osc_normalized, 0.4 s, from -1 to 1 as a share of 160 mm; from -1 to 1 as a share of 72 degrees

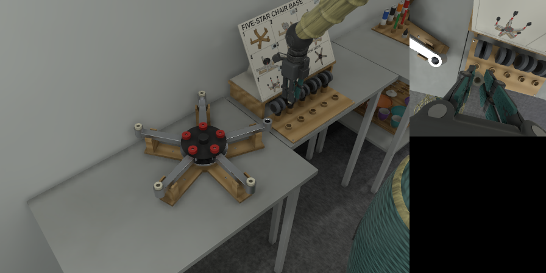R 581 -402 161, 0 -1 -100, -30 -95 1, 21. Camera 192 629 1033, 43 -56 -71, -82 -57 -4

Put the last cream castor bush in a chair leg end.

[0.191, 0.518, -0.013, 0.000, 0.000, 0.000, 0.81]
